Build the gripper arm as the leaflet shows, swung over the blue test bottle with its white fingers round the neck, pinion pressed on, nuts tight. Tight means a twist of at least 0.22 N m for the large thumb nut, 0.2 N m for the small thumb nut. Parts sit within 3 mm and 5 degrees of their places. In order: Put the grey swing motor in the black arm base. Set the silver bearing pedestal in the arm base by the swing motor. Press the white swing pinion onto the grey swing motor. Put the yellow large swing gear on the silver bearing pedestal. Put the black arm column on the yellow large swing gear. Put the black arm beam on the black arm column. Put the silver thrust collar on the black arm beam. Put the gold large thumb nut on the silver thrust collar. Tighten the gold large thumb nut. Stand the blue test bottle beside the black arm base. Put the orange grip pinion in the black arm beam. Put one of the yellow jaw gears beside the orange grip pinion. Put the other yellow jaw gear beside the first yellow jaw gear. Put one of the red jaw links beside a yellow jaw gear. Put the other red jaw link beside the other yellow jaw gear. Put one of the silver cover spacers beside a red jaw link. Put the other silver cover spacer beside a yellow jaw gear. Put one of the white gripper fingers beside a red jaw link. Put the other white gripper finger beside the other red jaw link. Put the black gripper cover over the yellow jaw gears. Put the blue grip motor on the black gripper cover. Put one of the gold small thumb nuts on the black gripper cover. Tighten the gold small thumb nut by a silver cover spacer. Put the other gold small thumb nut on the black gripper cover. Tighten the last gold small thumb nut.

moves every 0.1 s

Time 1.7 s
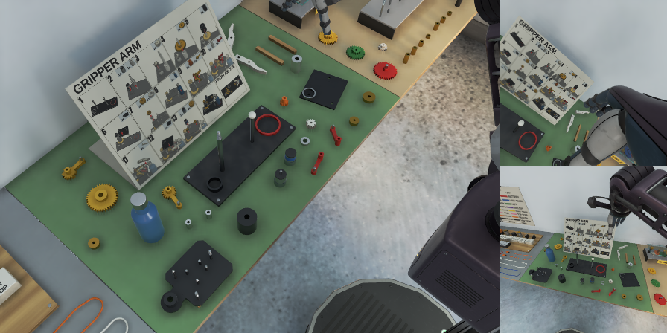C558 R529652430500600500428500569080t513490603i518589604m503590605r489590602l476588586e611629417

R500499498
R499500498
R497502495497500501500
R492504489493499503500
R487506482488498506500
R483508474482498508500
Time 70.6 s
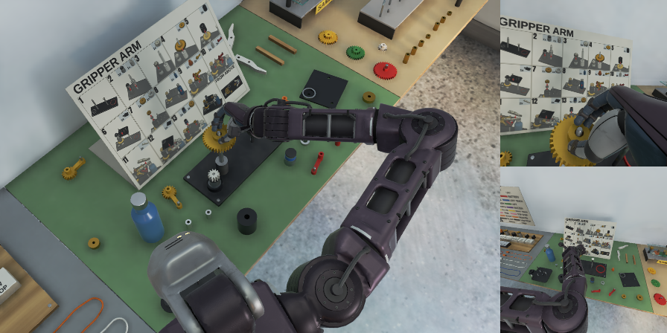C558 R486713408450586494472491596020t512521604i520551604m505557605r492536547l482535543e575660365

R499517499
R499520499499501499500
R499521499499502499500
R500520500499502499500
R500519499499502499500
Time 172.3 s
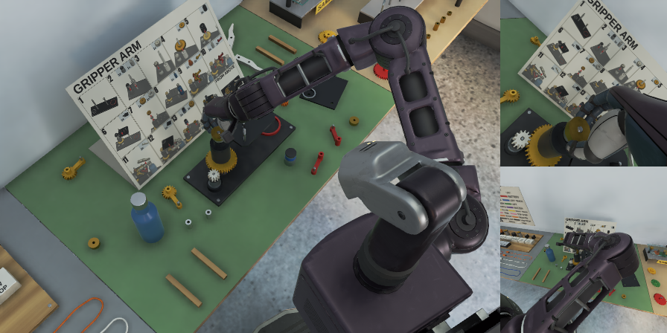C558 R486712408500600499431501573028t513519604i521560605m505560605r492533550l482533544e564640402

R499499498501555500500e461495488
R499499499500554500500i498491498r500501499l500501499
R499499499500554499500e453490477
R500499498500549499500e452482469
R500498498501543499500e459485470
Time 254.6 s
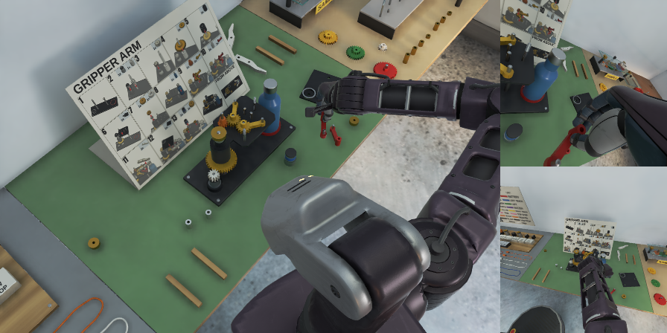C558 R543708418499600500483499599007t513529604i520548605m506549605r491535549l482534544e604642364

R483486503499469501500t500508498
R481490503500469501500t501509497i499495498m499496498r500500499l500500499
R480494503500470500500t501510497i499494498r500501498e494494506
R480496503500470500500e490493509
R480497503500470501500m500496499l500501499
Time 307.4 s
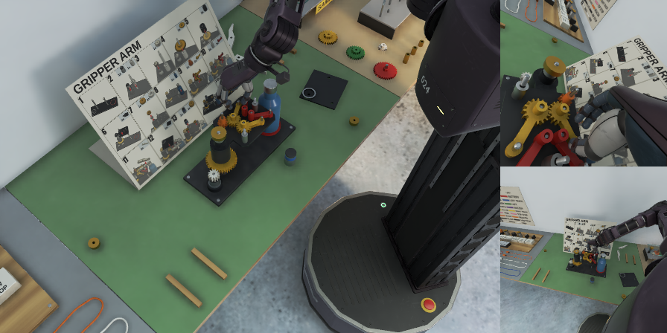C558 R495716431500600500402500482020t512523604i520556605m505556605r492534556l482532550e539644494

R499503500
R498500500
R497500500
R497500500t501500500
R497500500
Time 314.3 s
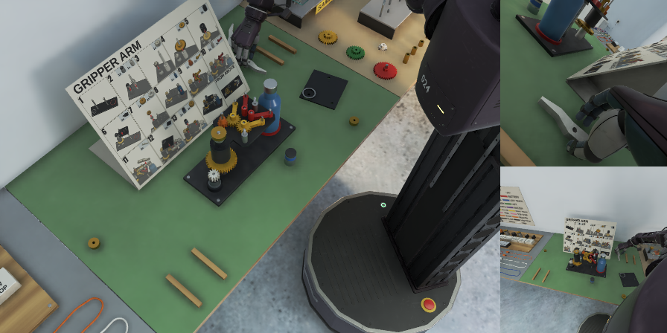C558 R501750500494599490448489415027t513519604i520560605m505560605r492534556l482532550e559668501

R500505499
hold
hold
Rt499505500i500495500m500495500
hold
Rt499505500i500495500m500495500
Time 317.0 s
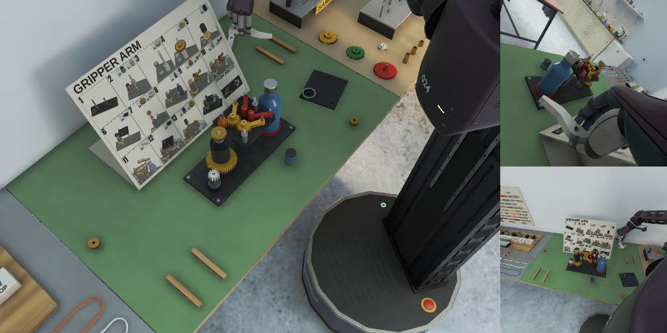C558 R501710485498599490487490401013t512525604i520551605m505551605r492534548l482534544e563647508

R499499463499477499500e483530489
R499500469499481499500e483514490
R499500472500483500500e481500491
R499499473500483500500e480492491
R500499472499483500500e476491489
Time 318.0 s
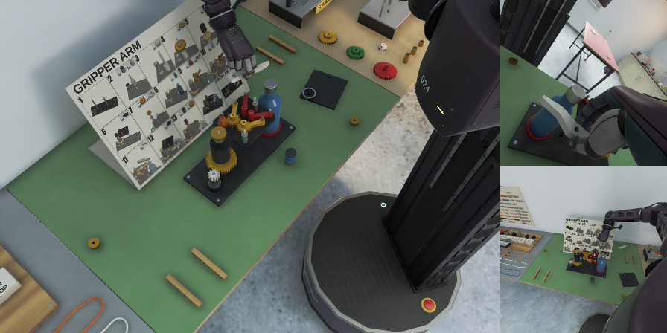C558 R499710449507599491558489419013t512525604i520551605m505551605r492535547l482535543e538646493

R501501467500486500500e477494478
R501502475500491500500
R501501484500495500500
hold
hold
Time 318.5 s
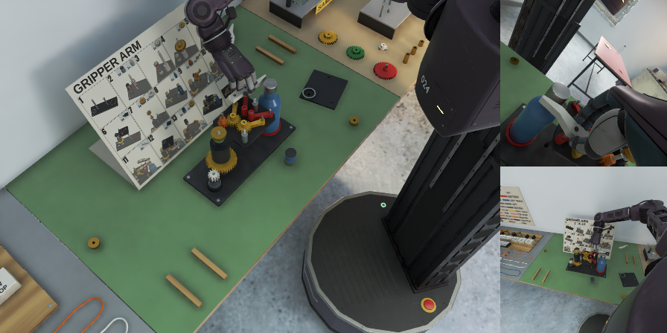C558 R499711438508599493570489429013t512525604i520551605m505551605r492535547l482535543e530645485

hold
hold
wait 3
R502501499500501501500
R502503499500502501500
R501503500501503501500
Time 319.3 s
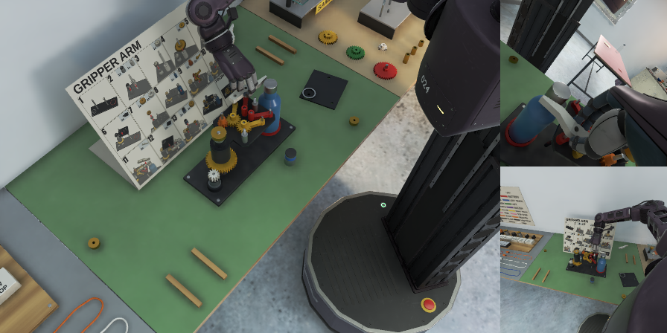C558 R500711438507599492569489428013t512525604i520551605m505551605r492535547l482535543e531645486

R501502500501503502500
R501502499
R501502499
R501502499
R501502499
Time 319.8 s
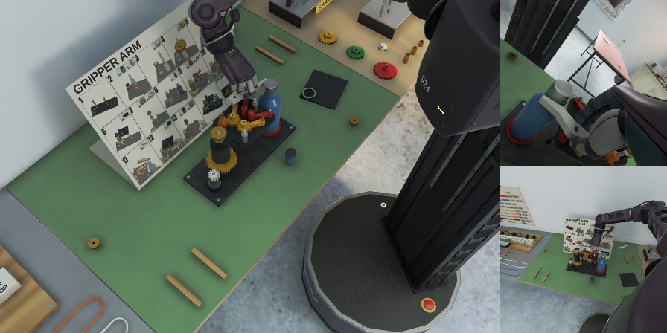C558 R500713438506600493567491426013t512525604i520551605m505551605r492535547l482535543e531645487

hold
R500501499
hold
R501500500
hold
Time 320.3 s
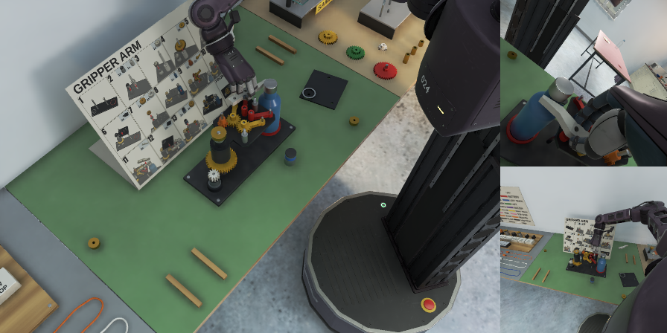C558 R499714438506600493567491426013t512525604i520551605m505551605r492535547l482535543e531646486

hold
R501503499500501500500
R501505498500503500500t501516495r500501500l500501500
R501505498500503500500
R502504499500502500500
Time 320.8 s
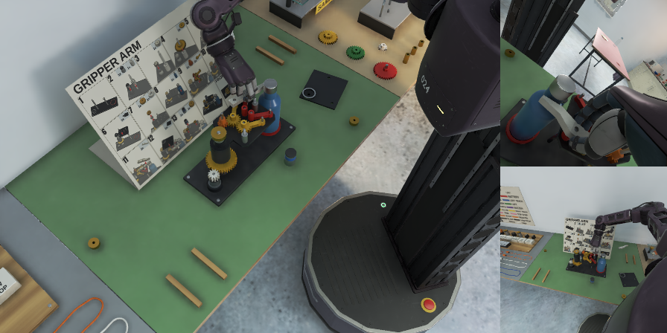C558 R500715438505600493565491425013t512525604i520551605m505551605r492535547l482535543e531646487

hold
hold
hold
Rt501508498i500496499m500497499
Rt499500500i500499500m500499500
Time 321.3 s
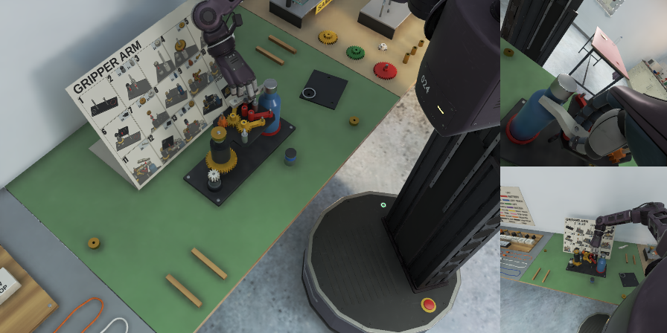C558 R500716438505600493564491424013t512525604i520551605m505552605r492536547l482535543e532647487

Rt500498500i500502500m500502500
Rt500496500i500504500m500504500
Rt500496500i500505500m500505500
hold
Rm500504500
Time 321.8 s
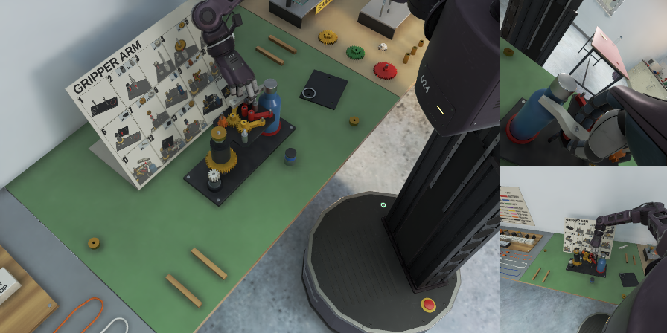C558 R499716438505600493564491424023t512520605i520557605m505555605r492536547l482535543e531647487

hold
Rm500503500
hold
hold
hold
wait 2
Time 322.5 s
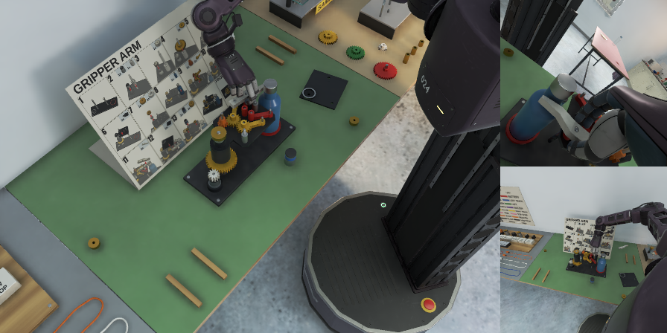C558 R500716438506600493564491424025t511520605i520557605m505558605r492536547l482535543e531647487

R501489499
R501478498500501500500
R502475492501506501500i500501500
R503479484502511501500t501501500m500499500r500499504l500500502e506487507
R503484477503516501500r500499503l500498504
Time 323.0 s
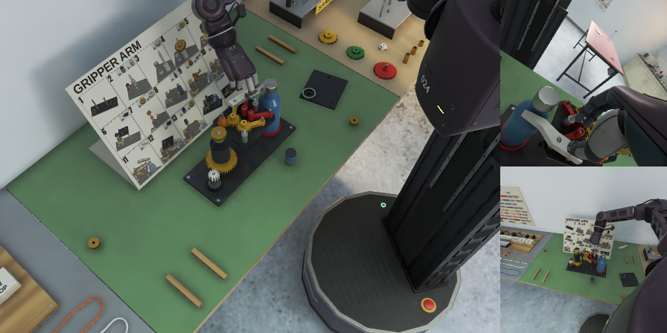C558 R500707435504600494558493419025t512520605i520558605m505559605r492535548l482535543e533643489

R502489472503519502500r500498504l501498505
R503493471503520502500r500499504l500499503
R503494472503519501500
R503495476503515501500r500501503l500500501
R502496480502510501500r500500502
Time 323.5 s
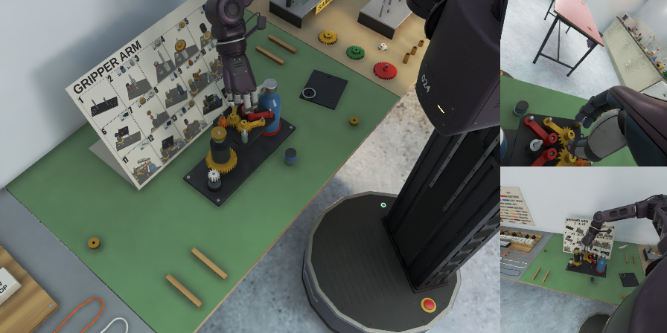C558 R501703421500600500528500404024t512520605i520558605m505558605r492534554l482534548e533639489

R501498488
R501499495l500500501
Re501496500
hold
Rl501499501
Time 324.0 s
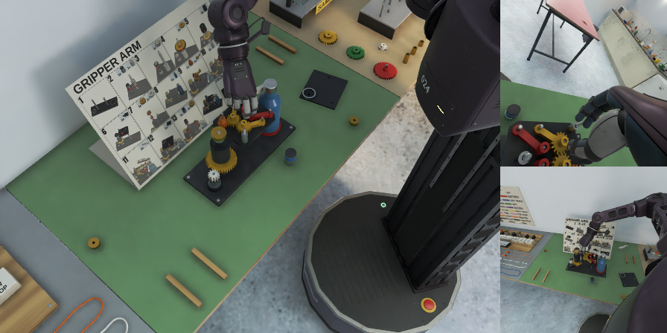C558 R501703418500600500524500403024t512520605i520558605m505558605r492534555l482534549e532638488

R502501500
R508508500
R515515501
R519520502
R520523502
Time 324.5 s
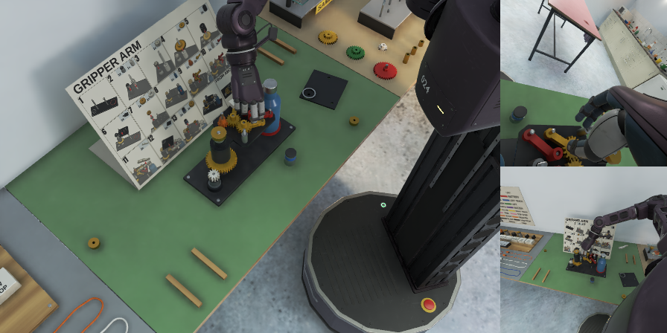C558 R506708419500600500524500403024t512520605i520558605m505558605r492534555l482533550e534640490

R514521501
R507517500
R504510498
R503503496
R502500496
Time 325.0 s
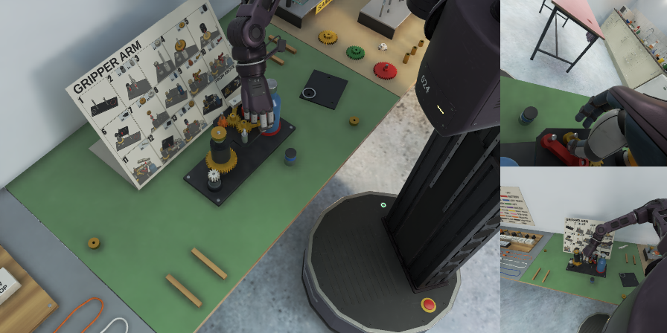C558 R510716419500600500525500403024t512520605i520558605m505558605r492534555l482533550e534643490

R502500496
R502500496
R502499496
hold
hold
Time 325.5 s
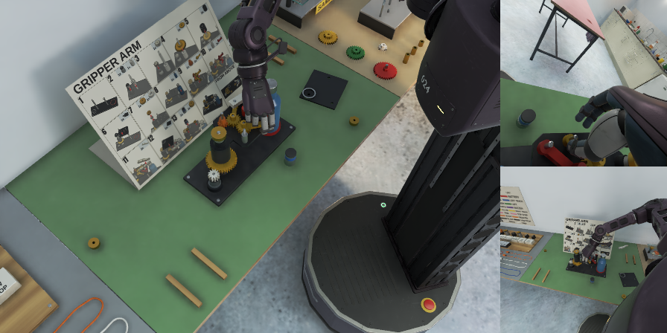C558 R511716417500600500524500403024t512520605i520558605m505558605r492534555l482533550e534643489

hold
R500500501t500499500i500502500m501502501
R500498502
R500487501
R500474501500501500500m500501500e505488507
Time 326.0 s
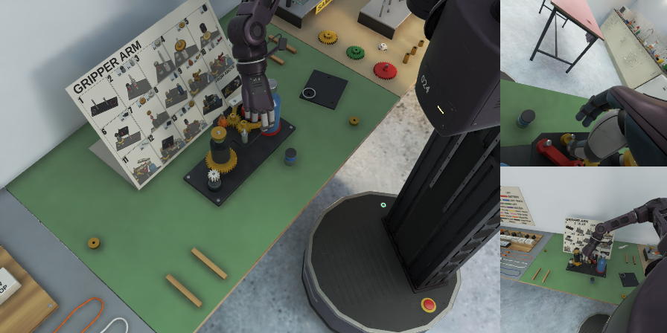C558 R510712418500600500524500403027t512520605i520560606m506559606r492534555l482533550e534642490

R499466509500504500500e514486513
R497466520500508500500e523489520
R494477535499513499500e532495525
R490487546499518499500
R489495551499521500500
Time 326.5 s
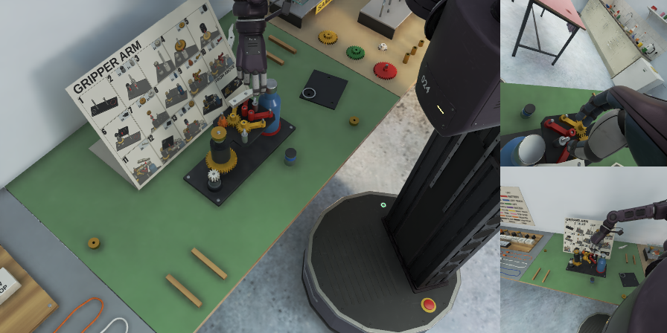C558 R507700435500600498501498400027t512520605i520560606m505560606r492534555l482533550e548638501

R489499551499523500500
R490500551499525500500
R490500552500527500500
R490500551500528501500
R489500550499529501500
